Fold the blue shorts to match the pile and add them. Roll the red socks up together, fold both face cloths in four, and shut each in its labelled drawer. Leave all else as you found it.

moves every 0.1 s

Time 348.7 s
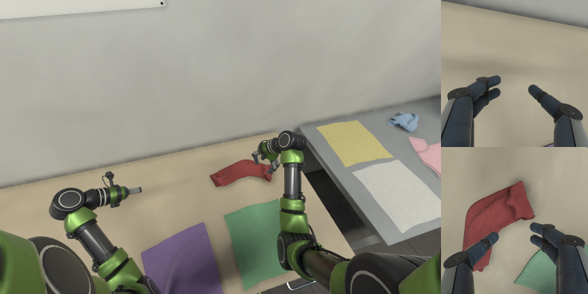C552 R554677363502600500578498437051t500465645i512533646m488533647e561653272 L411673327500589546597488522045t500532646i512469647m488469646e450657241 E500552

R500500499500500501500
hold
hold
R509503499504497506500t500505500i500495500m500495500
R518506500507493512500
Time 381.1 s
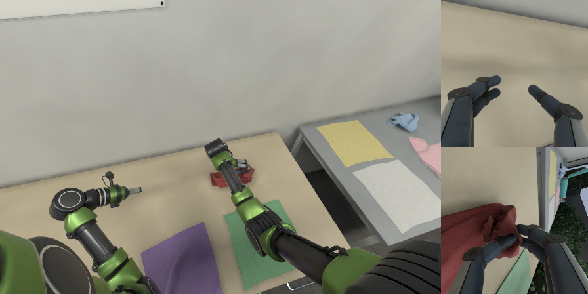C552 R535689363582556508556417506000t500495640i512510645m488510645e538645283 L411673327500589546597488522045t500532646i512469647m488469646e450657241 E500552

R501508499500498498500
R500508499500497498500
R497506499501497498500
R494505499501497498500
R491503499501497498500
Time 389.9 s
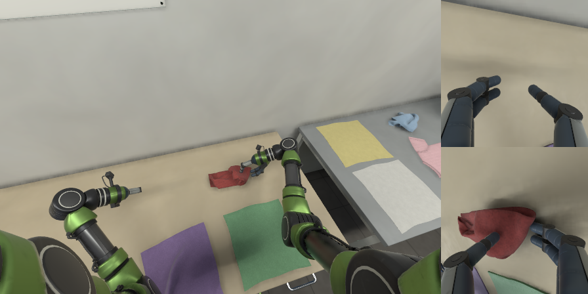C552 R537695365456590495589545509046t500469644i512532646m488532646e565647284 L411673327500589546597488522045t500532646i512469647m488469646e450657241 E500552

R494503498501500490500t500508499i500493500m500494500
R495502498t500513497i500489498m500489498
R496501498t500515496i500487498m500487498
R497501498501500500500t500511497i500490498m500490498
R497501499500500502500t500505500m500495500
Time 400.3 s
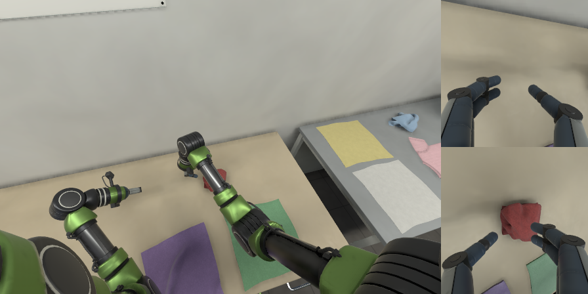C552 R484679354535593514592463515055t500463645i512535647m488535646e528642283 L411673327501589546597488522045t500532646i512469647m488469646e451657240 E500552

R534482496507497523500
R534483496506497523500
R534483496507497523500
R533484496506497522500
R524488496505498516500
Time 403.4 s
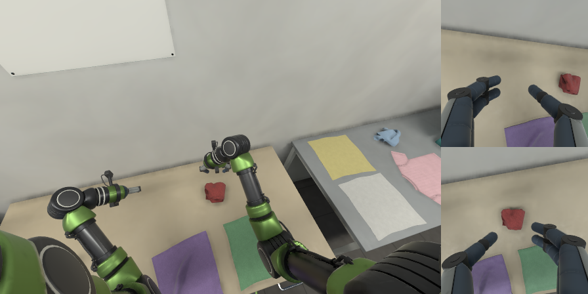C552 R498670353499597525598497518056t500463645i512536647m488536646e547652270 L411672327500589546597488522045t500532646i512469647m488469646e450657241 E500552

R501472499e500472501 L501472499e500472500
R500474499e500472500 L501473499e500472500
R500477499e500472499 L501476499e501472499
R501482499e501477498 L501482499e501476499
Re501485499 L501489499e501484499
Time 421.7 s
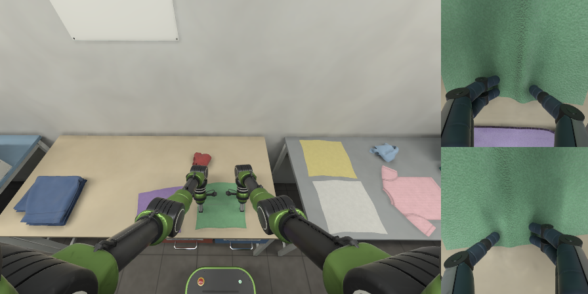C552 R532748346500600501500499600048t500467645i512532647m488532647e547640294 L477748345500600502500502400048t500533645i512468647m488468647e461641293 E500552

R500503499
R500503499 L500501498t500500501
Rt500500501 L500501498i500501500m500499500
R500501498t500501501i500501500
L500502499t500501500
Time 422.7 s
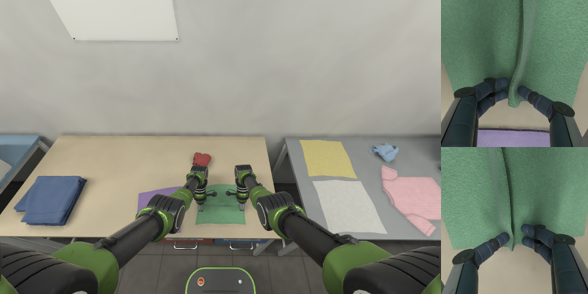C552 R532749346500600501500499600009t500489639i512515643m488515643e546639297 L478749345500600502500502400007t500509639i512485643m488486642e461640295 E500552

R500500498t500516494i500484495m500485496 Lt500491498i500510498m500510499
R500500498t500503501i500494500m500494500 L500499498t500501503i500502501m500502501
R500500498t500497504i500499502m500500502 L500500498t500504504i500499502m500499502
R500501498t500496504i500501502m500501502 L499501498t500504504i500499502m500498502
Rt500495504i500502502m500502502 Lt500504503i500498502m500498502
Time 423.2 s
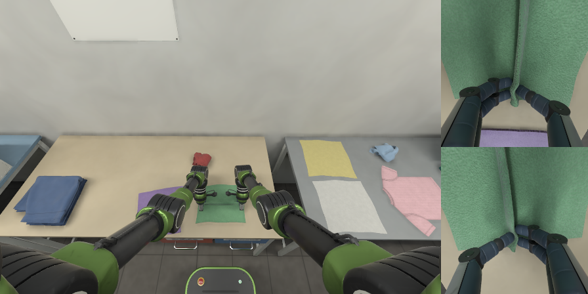C552 R532749346500600502500498600002t500491640i512510643m488510643e546638298 L478749345500600502500502400006t500510642i512488644m488488644e461640296 E500552

Rt500495504m500503502 L499502498t500504503m500497502
Rt500495503i500503502
Rt500495503m500504502 L500502498i500497502m500497502
Rt500494503i500505502m500505502 Lt500505502i500496502m500496502
Rt500491503i500508502m500507502 L500501498t500508502i500494502m500494502
Rt500490502i500509502m500508502 Lt500510502i500493502m500492502
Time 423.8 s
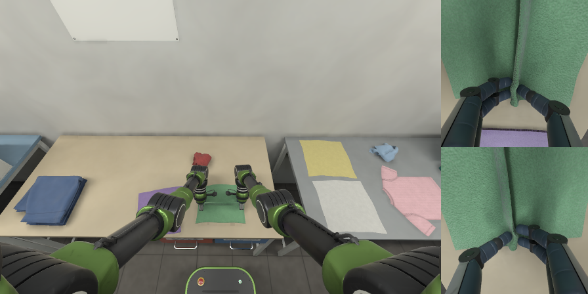C552 R531749347500600502500498600008t500487643i512512645m488512644e546637299 L478749346500600502500502400009t500513643i512486645m488487645e461639297 E500552

R501501497t500491502i500509502m500508502 Lt500509502i500493502
Rt500492502i500509502m500508502 Lt500508502i500493501m500493502
Rt500498502i500502502m500502502 L499502497t500502502i500499501m500499502
Rt500506498i500495499m500496499 L499501497t500494498i500506498m500504499
R501501498t500517493i500486496m500487496 Lt500483493i500515495m500513495
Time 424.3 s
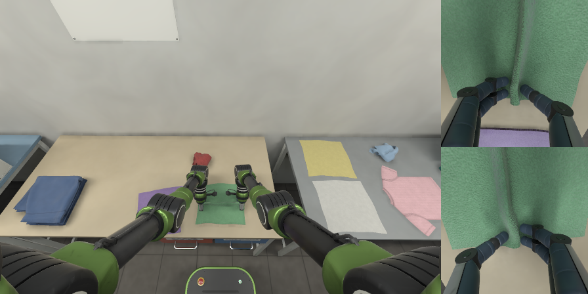C552 R531748347500600502500498600016t500483644i512516646m488516645e546638298 L478748346500600502500502400017t500517644i512483646m488484646e461639296 E500552

Rt500525487i500479491m500480492 Lt500475487i500521492m500520492
Rm500483493
Rt500516492i500485494m500485494 L499500498t500483491i500516494m500515494
R501500497t500516492i500485494 L499501497m500515494
R501501497 Lt500483491
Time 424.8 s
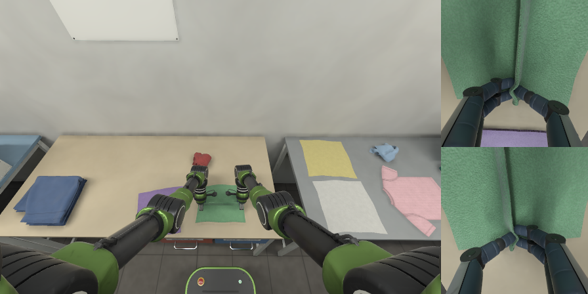C552 R531749346500600502500498600000t500493640i512508643m488508643e546638297 L478749345500600502500502400000t500507640i512492643m488491643e461640295 E500552

Rt500517491i500485493m500485493 Lt500482491i500516493
Rt500516492i500485494m500486494
Rt500515493i500486494
Rt500514493i500487494m500487495 Lt500483491i500515493
Rt500516492i500485494m500486494 Li500516493
Rt500518491i500484493m500484493 Lt500482490m500516493
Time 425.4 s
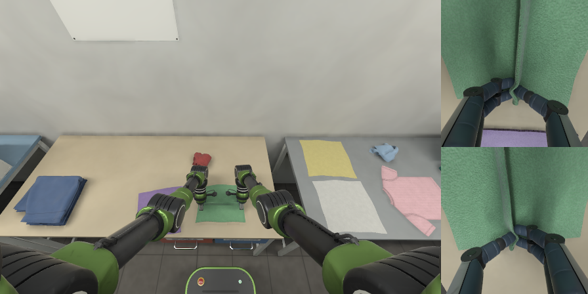C552 R532749347500600502500498600000t500493641i512508644m488508644e546638298 L478749346500600502500502400000t500507641i512492644m488491643e461639296 E500552

Rt500518490i500484492 L499502497
Rt500519490i500483492
Rm500483492
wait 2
R500495498503499500500 L500495498502499500500
R500487498506499500500 L500487499505499500500
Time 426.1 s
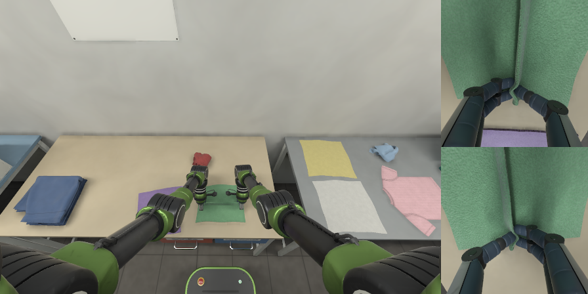C552 R531749347500600502500498600000t500494641i512507644m488508644e546639297 L478749345500600502500502400000t500507641i512492644m488491643e461640295 E500552

R500479499509499500500t500519489 L500479500508499499500i500517492
R501471501512499500500i500482491 L499471502512499499500t500481490m500516493
R501466503515499500500 L499466503514499500500
R501464505517500500500 L499464506516500500500
R501465507517500500500 L500465508516500500500t500481489m500517492
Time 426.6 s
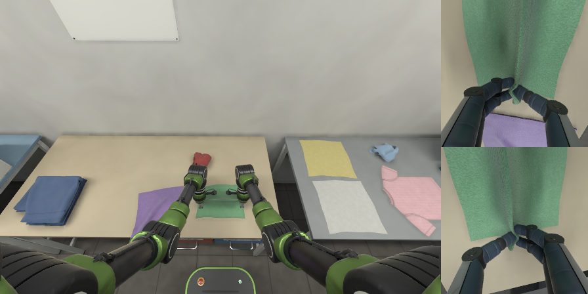C552 R532740348500599516499484599000t500494641i512508644m488507644e550650276 L478740347500599515502515401000t500507641i512492644m488491644e457650276 E500552

R501467510515500500500 L500467511515500500500
R500469512513500500500 L500470512513500500500
R500470513512500500500 L499471513512500500500
R500471514512500500500 L499472514512500500500
R500472513511500500500 L499472513512500500500
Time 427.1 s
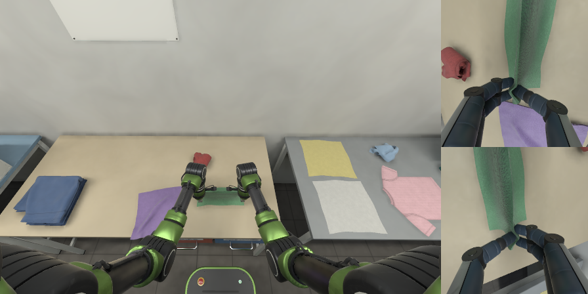C552 R532726353500593536499464593000t500494641i512508645m488508644e552654266 L478726353501594535501535406000t500507641i512492644m488491644e455654267 E500552

R500472513511500500500 L500472513511500500500
R500472513511500500500 L500472513511500500500
R501475512510500500500 L500475512510500500500
R501483508 L500483508
L500491504
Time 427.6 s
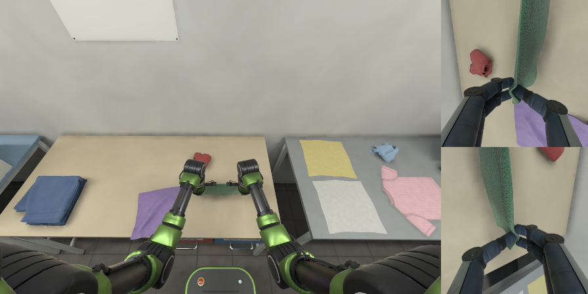C552 R532716359500587549499451587000t500494641i512508645m488508644e553655263 L478716358501588548501548412000t500506641i512492644m488491644e454655264 E500552

R500497501
hold
hold
R500499499
hold
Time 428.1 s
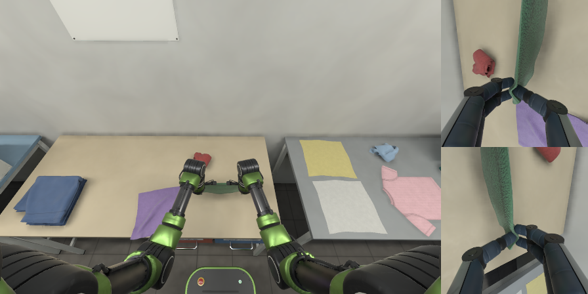C552 R532715359500587549499451587000t500494641i512508645m488508644e553655263 L478715359501587549501549413000t500506641i512491644m488491644e454655263 E500552

hold
hold
hold
hold
hold
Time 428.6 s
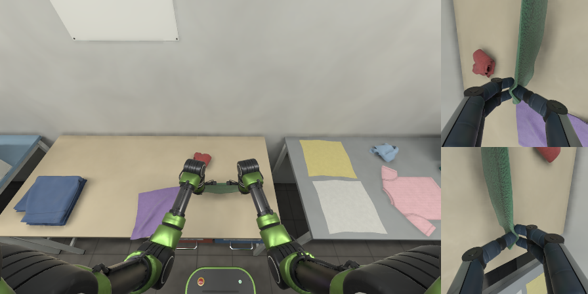C552 R532715359500587549499451587000t500494641i512508645m488508644e553655263 L478715359501587549501549413000t500506641i512491644m488491644e454655263 E500552

hold
hold
hold
hold
hold
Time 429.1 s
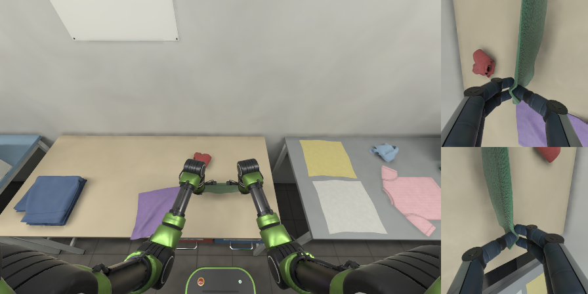C552 R532715359500587549499451587000t500494641i512508645m488508644e553655263 L478715359501587549501549413000t500506641i512491644m488491644e454655263 E500552

hold
hold
hold
hold
hold
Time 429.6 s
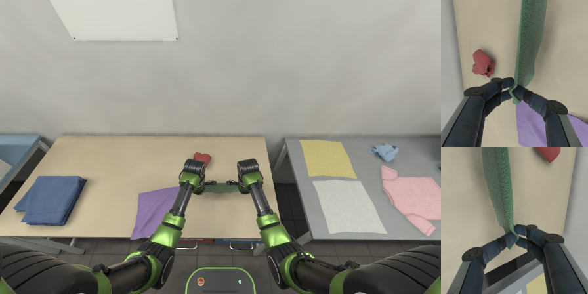C552 R532715359500587549499451587000t500494641i512508645m488508644e553655263 L478715359501587549501549413000t500506641i512491644m488491644e454655263 E500552

hold
hold
hold
hold
hold
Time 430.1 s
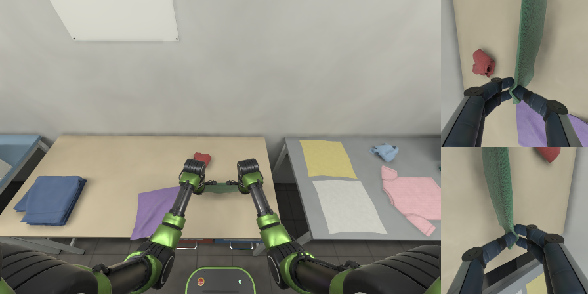C552 R532715359500587549499451587000t500494641i512508645m488508644e553655263 L478715359501587549501549413000t500506641i512491644m488491644e454655263 E500552

R500500498501500500500 L500500499
R500504496502500500500 L500504496502500500500
R500509492503500499500 L500508492503500500500
R500512489504500499500 L500512488505500500500
R500514487505500500500 L500514487505500500500
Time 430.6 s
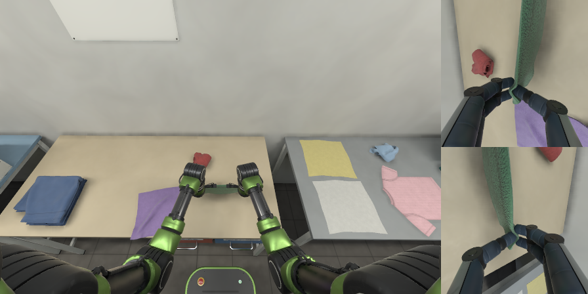C552 R532717358500586552498448586000t500494641i512508645m488508644e553655260 L478717357501586551501551414000t500506641i512491644m488491644e453655260 E500552

R500514487505500500500 L500514487505500500500
R500515487505500500500 L500515486505500500500
R500515487505500500500 L500515486505500500500
R500515485505500500500 L500516484506500500500
R500515483506500500500 L500515483506500500500
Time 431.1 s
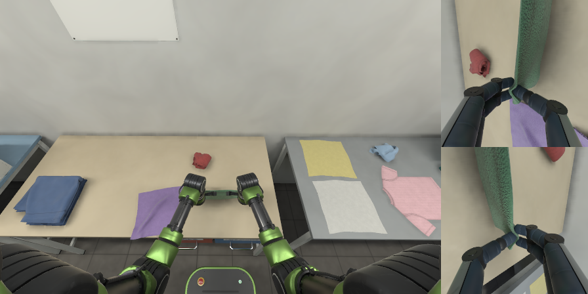C552 R531723353501582557499443582000t500494641i512508645m488508644e555656253 L478723352500582557502557418000t500506641i512491644m488491644e451656253 E500552

R500515482506500500500m500482491 L500515482506500500500
R500515482506500500500 L500515482506500500500
R500515482506500500500 L499515482506500500500
R500516482506500500500 L499516482506500500500
R500516482506500500500t500519489 L499515482506500500500i500518491
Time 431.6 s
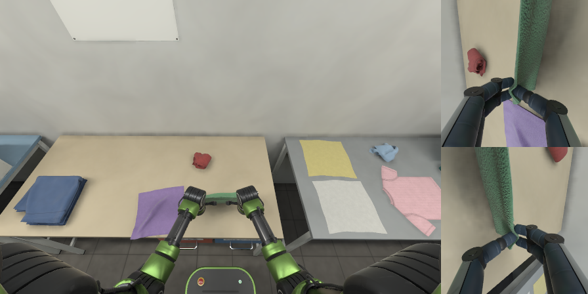C552 R531730347501577564499436577000t500494641i512508645m488507644e558657245 L478730346500577564502564423000t500506641i512491645m488491644e449657245 E500552

R500516482506500500500 L500515482506500500500
R500515482506500500500 L500515482506500500500
R500514482506500500500 L500515482506500500500
R500514482505500500500 L500514481505501500500
R500514482505500500500 L499513482505501500500
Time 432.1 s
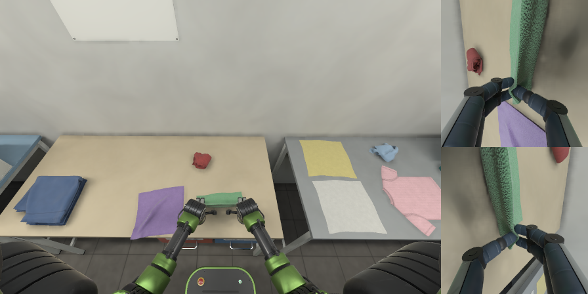C552 R531736340501571570499430571000t500494641i512508645m488508644e560657238 L478736339500572570501570428000t500506640i512491645m488491644e446657237 E500552

R500514482506500500500 L499513482505500500500
R500513482506500500500 L500513482506500500500
R500513482506500500500 L500514481506500500500
R500513481506500500500 L500513482506500500500
R501513481506500500500 L500513481506500499500
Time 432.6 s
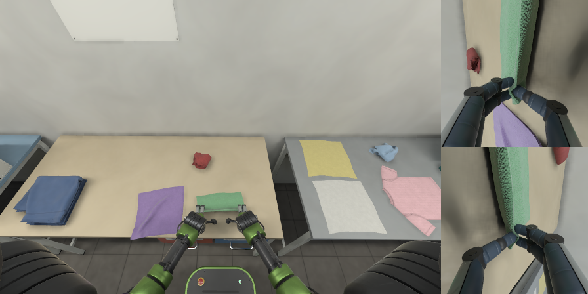C552 R531742333501565576499424565000t500494641i512508645m488508644e563656232 L478742332500566575501575434000t500506640i512491645m488491644e443656232 E500552

R501513481506499500500 L500513482506500499500
R500512483505499500500 L500512483506501500500
R500509487 L499509487
R500505492502500501500 Lt500482490
hold
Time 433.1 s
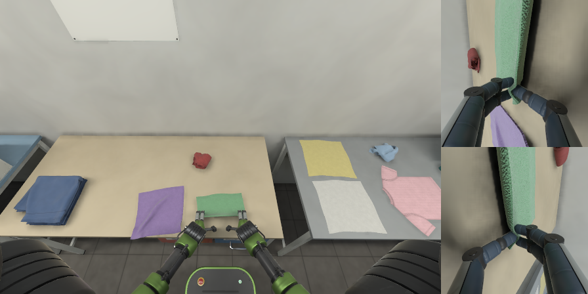C552 R531746328501561579499421561000t500495641i512508645m488508644e566656228 L478745327501561579501579439000t500506640i512491645m488491644e440656229 E500552

R500500499
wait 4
R500500500
hold
hold
hold
R500499499499500499500t500516491i500484492m500485492 L500499499499499499500t500485492i500516492m500516493
R500499499498500499500t500505498i500494497m500494497 L501499499498499499500t500495498i500506497m500506497
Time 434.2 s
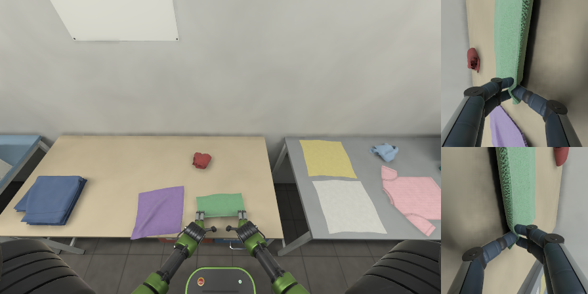C552 R531746328501562579499421562000t500494641i512508645m488508644e566656228 L478746327501562579502579438000t500506640i512491645m488491645e440656228 E500552

R500498499t500487503i500510501m500510501 Lt500513504i500491501m500491501
R500498500498500500500t500482505i500515502m500515502 L500499500498500500500t500518505i500486502m500487502
Rt500480505i500515502m500516502 L500498500t500520505i500485502m500486502
R500498500t500490502i500509501m500509501 L500498501t500511502i500491501m500492501
Rt500497500i500503500m500503500 L500498500499500500500t500503500i500497500m500497500
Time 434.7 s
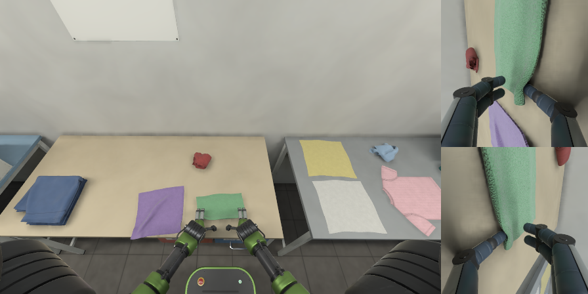C552 R531745328501563577498423563030t500476645i512524647m488523646e566656229 L478745327501563577502577437031t500524645i512476647m488477647e440656229 E500552

R500499500499500500500 L500499500t500501500
R500499500 L500499500499500500500i500501500
R501498501 L499498500
R505498500 L496498500
R509498500 L491499500
